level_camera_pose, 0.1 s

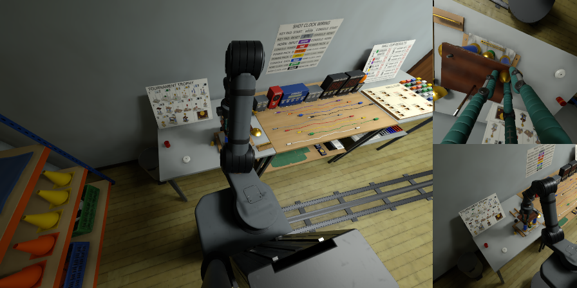R 71 660 545, 0 100 0, -20 0 -98, 32. Base. Head -17 56. Camera 1613, 0 83 56, 100 0 0
R518665386500600500480500402032 B500500500 E500500

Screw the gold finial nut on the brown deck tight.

R518665386500600500525500403032
